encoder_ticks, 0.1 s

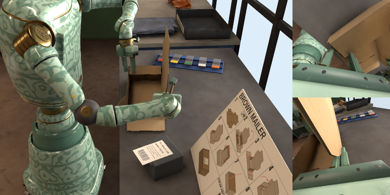R joints 50 26 -33 68 135 -95 -51, 556 -106 75, -6 93 -36, 100 5 -3, 3. L joints 95 40 -100 131 94 -83 167, 378 88 83, 12 -22 -97, 73 -64 23, 46. Torso joints 279. Base. Camera 555 -1218 794, -6 83 -55, 100 7 0
2615,2341,1678,2816,3586,965,1470,3,3127,2501,905,3542,3118,1105,3945,46,279,0,0,2048

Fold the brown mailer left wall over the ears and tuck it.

2615,2342,1677,2821,3578,969,1471,0,3111,2504,899,3536,3097,1111,3938,46,279,0,0,2048
